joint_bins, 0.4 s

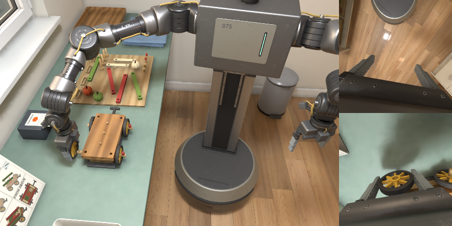R joints 89 55 -120 60 -62 14 -1, 526 -596 825, 0 0 -100, -99 -17 0, 83. L joints 114 45 -126 140 -65 -3 -157, 365 298 940, 0 0 -100, -41 91 0, 110. Torso joints 741. Base. Camera 1095 -26 1761, -67 -18 -72, -25 97 0

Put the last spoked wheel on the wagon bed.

120 125 129 122 134 129 127 169 128 128 128 128 128 128 128 255 128 128 128 128
